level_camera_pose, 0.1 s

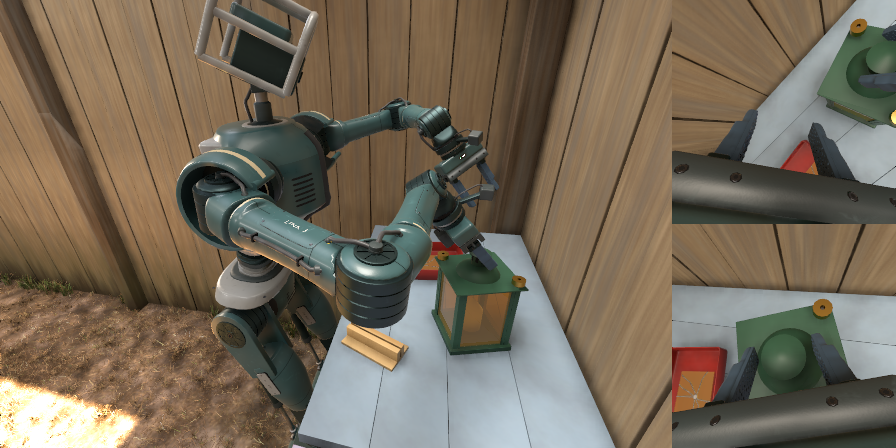R 291 390 589, 64 77 5, 6 1 -100, 62. L 337 310 732, 54 80 -28, -84 47 -28, 60. Base. Camera 614, -3 45 89, 100 6 0
R573598397564577505506501400062 L584578433554580472416547472060 B500500500

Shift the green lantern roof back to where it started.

R574599397564577505506501400062
